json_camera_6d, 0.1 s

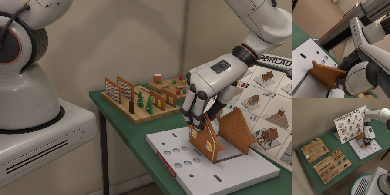R 151 69 625, -15 81 57, -92 10 -38, 3, tips 21 54 176, 34 78 178, 9 78 178, -14 61 80, -31 60 72. Base. Camera 1181, 3 -93 -37
{"arm": {"position": [0.151, 0.069, 0.625], "rotation": [0.368, 0.581, -0.726, -0.918, 0.102, -0.383], "gripper": 0.003, "thumb": [0.021, 0.054, 0.176], "index": [0.034, 0.078, 0.178], "middle": [0.009, 0.078, 0.178], "ring": [-0.014, 0.061, 0.080], "little": [-0.031, 0.060, 0.072]}, "base": [0.000, 0.000, 0.000]}

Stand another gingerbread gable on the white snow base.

{"arm": {"position": [0.151, 0.073, 0.627], "rotation": [0.368, 0.581, -0.726, -0.918, 0.104, -0.383], "gripper": 0.000, "thumb": [0.023, 0.073, 0.169], "index": [0.031, 0.067, 0.174], "middle": [0.008, 0.070, 0.174], "ring": [-0.014, 0.060, 0.080], "little": [-0.031, 0.060, 0.073]}, "base": [0.000, 0.000, 0.000]}
